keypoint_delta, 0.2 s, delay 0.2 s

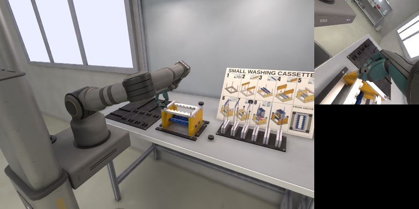R -2 368 834, 0 100 0, -84 0 54, 19, tips 12 21 106, 18 52 104, 4 54 103. Base. Camera 502, -3 40 92, 100 8 0

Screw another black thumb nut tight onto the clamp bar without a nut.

R499502500488500508513500492t500515496i499493498m500493497 B500500500
